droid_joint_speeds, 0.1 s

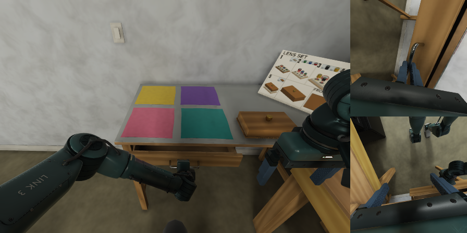R joints 126 70 -114 138 -75 88 -115, 298 -251 1070, 0 -1 -100, 0 100 -1, 110. L joints 69 -1 -125 77 17 -66 29, 517 -33 782, 77 -2 -64, 64 -1 77, 10. Torso joints 443. Base. Head 0 38. Camera 117 0 1384, 79 0 -62, 0 -100 0

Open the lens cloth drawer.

[0.00, 0.00, 0.00, 0.00, 0.00, 0.00, 0.00, 0.00, -0.05, 0.04, -0.02, 0.32, -0.11, -0.29, 0.12, 1.00, 0.000, 0.000, 0.000, 0.00, 0.00, 0.00]
